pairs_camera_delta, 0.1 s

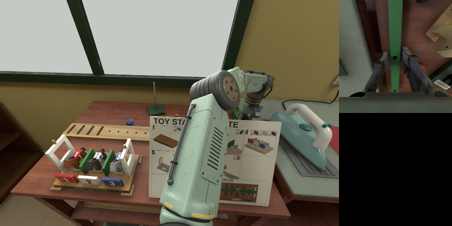R 382 63 721, 0 78 62, -99 -7 9, 32. Base. Camera 529, 0 -78 -62

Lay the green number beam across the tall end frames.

position x=+0 y=+5 z=+4 | base forward=+0 left=+0 turn_left=+0.0
